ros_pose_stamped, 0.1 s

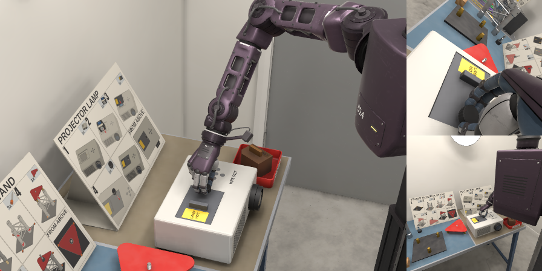R 377 -283 924, 0 0 -100, 68 73 0, 19, tips 13 23 104, 20 55 105, 5 54 105, -8 34 48, -18 35 43. Base. Camera 641 911 1926, -17 -81 -57, -98 19 2
pose: {position: {x: 0.3766, y: -0.2826, z: 0.9245}, orientation: {x: -0.365, y: -0.931, z: 0.000, w: 0.001}}
gripper: {position: 0.0185}
thumb: {thumb_x: 0.0130, thumb_y: 0.0234, thumb_z: 0.1040}
index: {index_x: 0.0203, index_y: 0.0546, index_z: 0.1047}
middle: {middle_x: 0.0051, middle_y: 0.0544, middle_z: 0.1049}
ring: {ring_x: -0.0083, ring_y: 0.0345, ring_z: 0.0476}
little: {little_x: -0.0181, little_y: 0.0347, little_z: 0.0430}
base: {forward: 0.0000, left: 0.0000, turn_left: 0.000}

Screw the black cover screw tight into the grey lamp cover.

pose: {position: {x: 0.3765, y: -0.2818, z: 0.9249}, orientation: {x: -0.577, y: -0.817, z: 0.000, w: -0.001}}
gripper: {position: 0.0035}
thumb: {thumb_x: 0.0160, thumb_y: 0.0449, thumb_z: 0.0966}
index: {index_x: 0.0183, index_y: 0.0451, index_z: 0.1017}
middle: {middle_x: 0.0046, middle_y: 0.0434, middle_z: 0.1005}
ring: {ring_x: -0.0089, ring_y: 0.0349, ring_z: 0.0472}
little: {little_x: -0.0179, little_y: 0.0350, little_z: 0.0426}
